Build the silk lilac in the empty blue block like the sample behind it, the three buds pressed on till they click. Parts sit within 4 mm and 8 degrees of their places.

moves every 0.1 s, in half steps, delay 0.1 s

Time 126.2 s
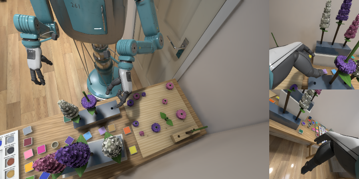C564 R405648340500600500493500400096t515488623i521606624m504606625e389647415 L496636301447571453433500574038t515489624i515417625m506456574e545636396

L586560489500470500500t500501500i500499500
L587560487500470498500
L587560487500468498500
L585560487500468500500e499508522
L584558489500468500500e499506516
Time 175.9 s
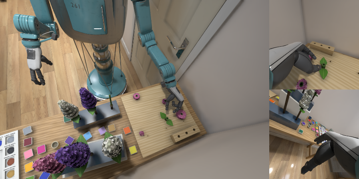C564 R405648340500600500493500400096t515488623i521606624m504606625e389647415 L571672305478577439406499534014t515474625i516432625m506457574e534645411

hold
hold
L495512486
L489526472
L485536461
L485542463
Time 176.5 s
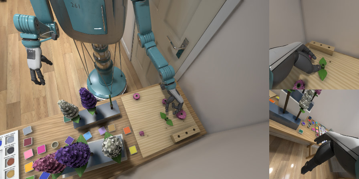C564 R405648340500600500493500400096t515488623i521606624m504606625e389647415 L570675302479577440406500533014t515474625i516432625m506457574e533645408

L489538474
L495530486t500495500i499502500
L498518494t500493500i500504500
Li500504500
Lt500494500i500505500
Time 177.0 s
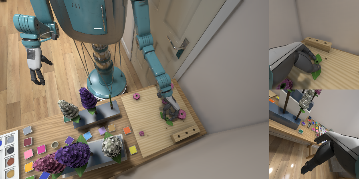C564 R405648340500600500493500400096t515488623i521606624m504606625e389647415 L568683296479577440406500533009t515469625i515435625m506457574e531644402

Lt500495500i500504500
Lt500495500i500505500
Lt500496499i500503499
L500502500t500492497i501507498m500500498
Lt501488495i502511496m500500497
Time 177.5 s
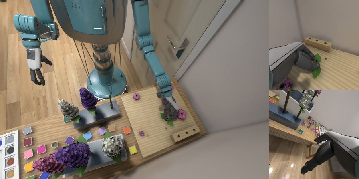C564 R405648340500600500493500400096t515488623i521606624m504606625e389647415 L568683296479577440406500533004t515466625i515438626m506457574e530644402

Lm500500497
L500488500t501488496i502512496m500500497
L500468500m500500497
L492444502498504500500m500500497e512500510
L476422505498508500500e515500515
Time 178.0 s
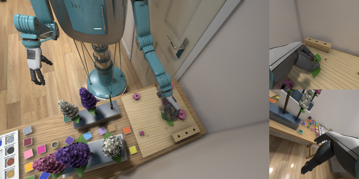C564 R405648340500600500493500400096t515488623i521606624m504606625e389647415 L568680296479577440406500533002t515465624i516439625m507456570e531644402

L456414510500516500500m500500497e511502518
L433422515502524500500e509504520
L419432517500528500500e509504520
L415434519500530500500m500500497
L415434519500530500500
